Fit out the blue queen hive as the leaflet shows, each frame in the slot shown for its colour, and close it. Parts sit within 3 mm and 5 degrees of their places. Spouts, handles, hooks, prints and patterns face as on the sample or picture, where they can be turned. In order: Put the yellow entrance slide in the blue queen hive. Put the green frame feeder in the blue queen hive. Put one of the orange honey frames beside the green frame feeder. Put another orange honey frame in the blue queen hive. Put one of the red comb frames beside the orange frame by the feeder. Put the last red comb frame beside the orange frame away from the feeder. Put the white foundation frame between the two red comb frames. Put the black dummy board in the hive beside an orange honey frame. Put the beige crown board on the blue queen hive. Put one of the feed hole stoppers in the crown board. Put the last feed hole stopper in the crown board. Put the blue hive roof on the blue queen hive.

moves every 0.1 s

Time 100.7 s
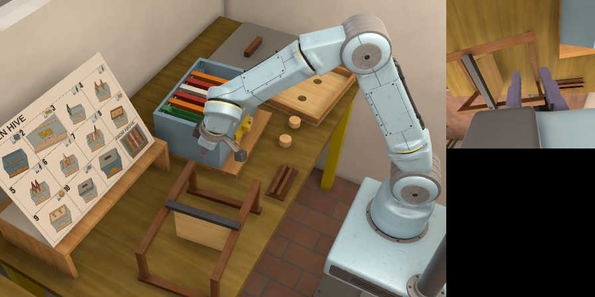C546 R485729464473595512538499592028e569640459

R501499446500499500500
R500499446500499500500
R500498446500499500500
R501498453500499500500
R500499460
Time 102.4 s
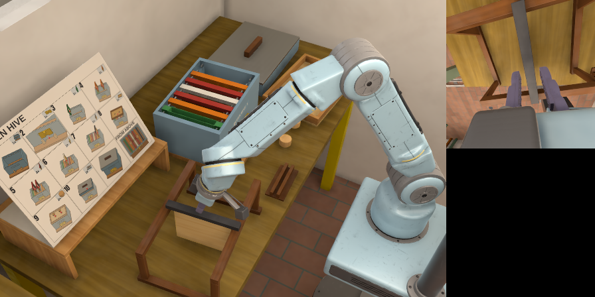C546 R484739430472595512536499593028e562643442

R497534500
R498526501
R499516501499500500492
R500507502
R501502504
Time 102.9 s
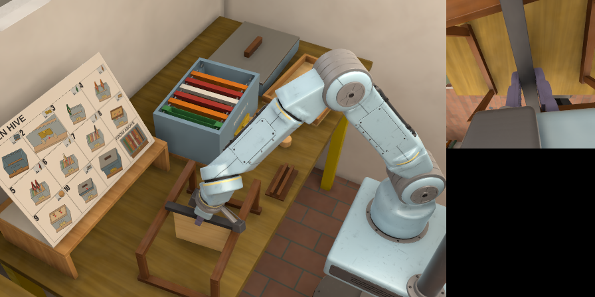C546 R482751430471595511536500593020e555648440

hold
hold
R500500500500500500495
hold
R500500500500500500494
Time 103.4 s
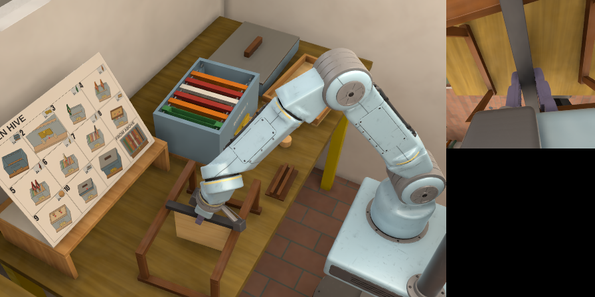C546 R483751431471595511536500593020e556648441

hold
hold
hold
R500493500
R499484500
R500472500
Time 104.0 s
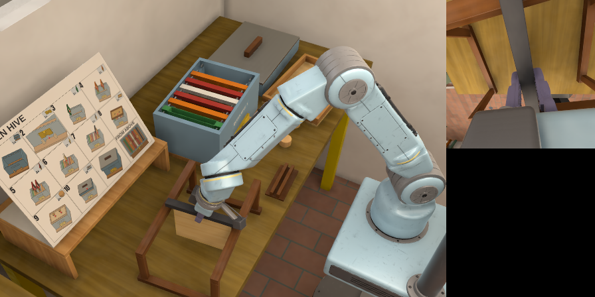C546 R483749431471595511536500593019e557646441

R500463500
R500455500
R500450500
R500447500
R500448501
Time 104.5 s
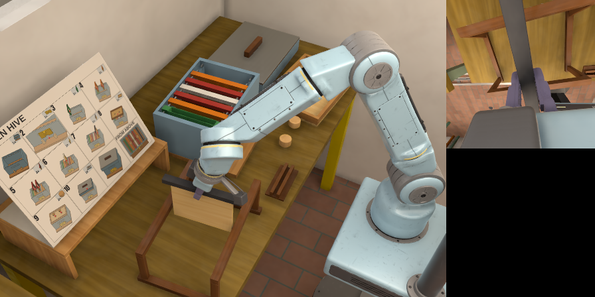C546 R483723431471595511536500593019e568639444

R500454505
R501463512
R502476524
R503487535500501500500
R504495545
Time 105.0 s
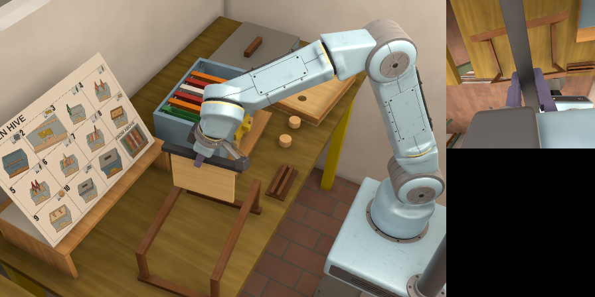C546 R484706439471595511536500593019e576635448

R504499550
R504500553501501500500
R505500553
R505500553500501500500
R505501553
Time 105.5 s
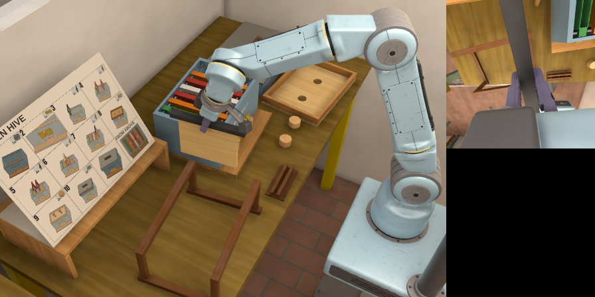C546 R487705470472595512538500593019e579634456

R505501552
R505500552500501500500
R504500553
R504501553e498505523
R505501552501501500500e498506524
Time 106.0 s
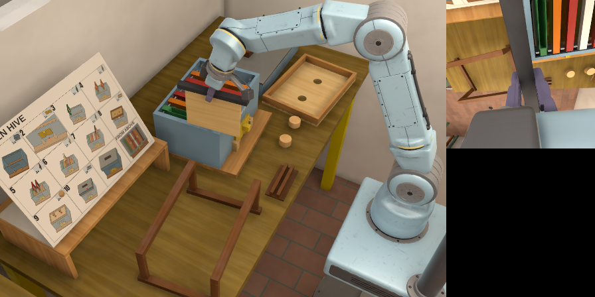C546 R489706498472595512539500592019e578636467

R505500553
R505500553500501500500
R505500553
R505501553500501501500
R504501553
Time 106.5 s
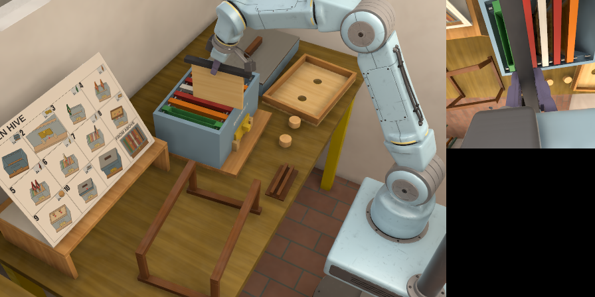C546 R492706528472595512540500592019e575642481

R505501553
R505500553500501500500
R505500553
R504501551501501500500
R504501545
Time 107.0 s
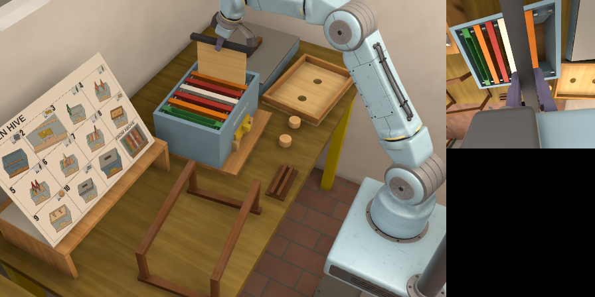C546 R495706557473595513541500591019e571652497

R504500538
R503500528
R502500517
R501499508
hold
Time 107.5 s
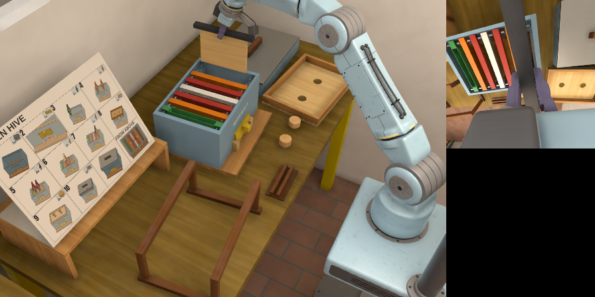C546 R497706570472595513541499591019e568660506

hold
R500500499
R500501499
R500505499
R500511499499501500500
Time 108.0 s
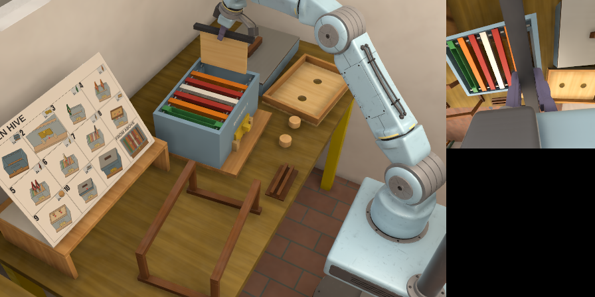C546 R496708570473595513542499591019e568660506

R500520499
R500528499
R500534499
R500537500
R500538500
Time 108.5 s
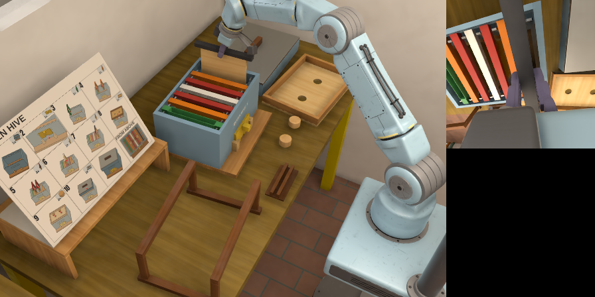C546 R496725570473595513542500591019e568662507

R500537500
R500534499
R500529500
R500521500
R500513500
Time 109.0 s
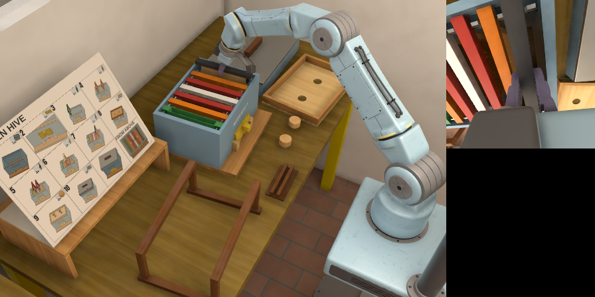C546 R496741569473595513542500591019e566666510

R500505500
R501501500
hold
hold
hold
R500502500
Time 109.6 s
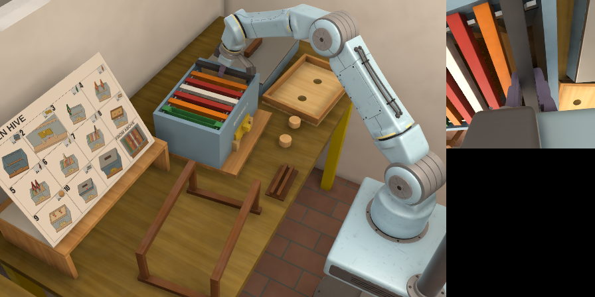C546 R497742569473595513542500591019e566666510

R500504500
R500506501
R500506501
R500506500501500500500
R500505500
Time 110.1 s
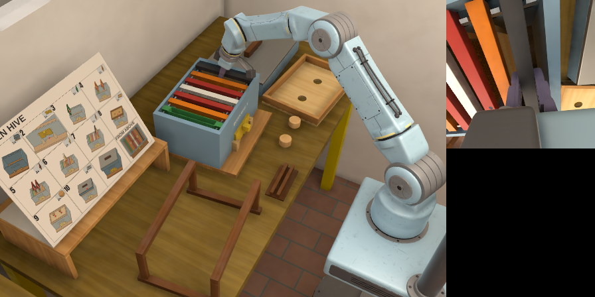C546 R496745570473595514542499591019e566667511

R500505500
R500506500
R500504500
R500501500
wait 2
R500500500500500500510
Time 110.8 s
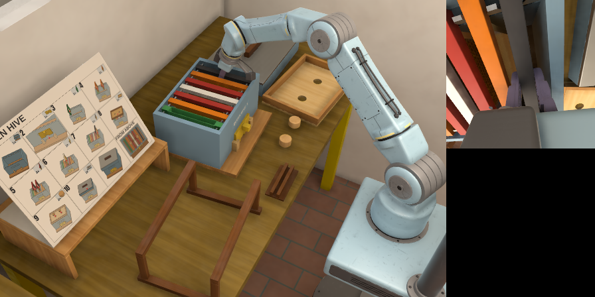C546 R496747570473595514542499591019e565668511

R500500500500500500506
hold
hold
hold
hold
R500493500
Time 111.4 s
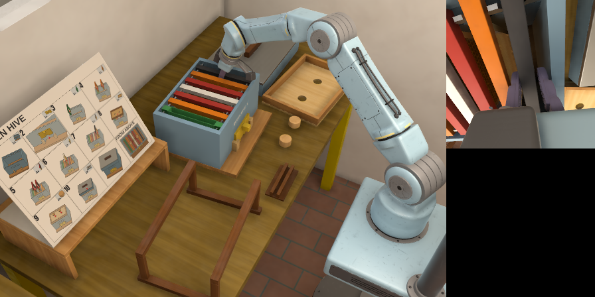C546 R496747570473595514542499591025e565668511

R500484499
R501473499500501500500
R504470500499502499500
R514473502498507499500
R526481504496512500500
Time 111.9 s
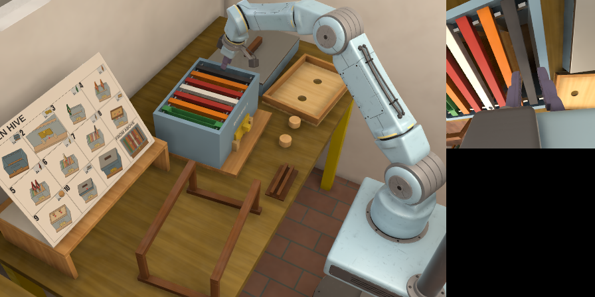C546 R501733570474596514549501587025e568662508

R539490506494518499500
R548497508493523499500
R553501509492526499500
R554503510493526498500
R553506509494526498500
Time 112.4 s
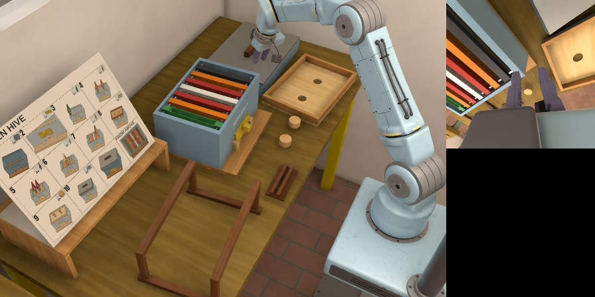C546 R528733574482598511583509556025e579654506

R553509509494527498500
R554510509494526498500
R553512509495526497500
R553512509496526497500
R552514509496526497500
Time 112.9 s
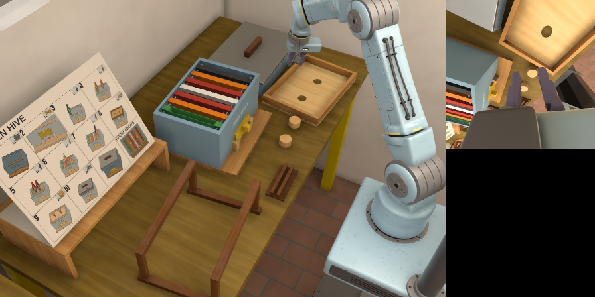C546 R558739579490599509599509507025e586651506

R553515509495526497500
R552515508495525498500
R552515508496526498500
R551514509497525497500
R546513508496523497500
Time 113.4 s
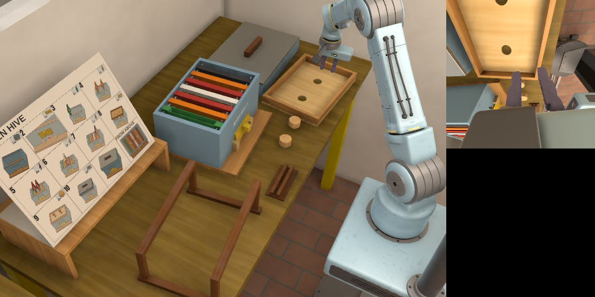C546 R586747583498600504591503459025e591653511

R539512506496520498500
R528508504498514498500
R517505503499508499500
R508502502499504500500
hold
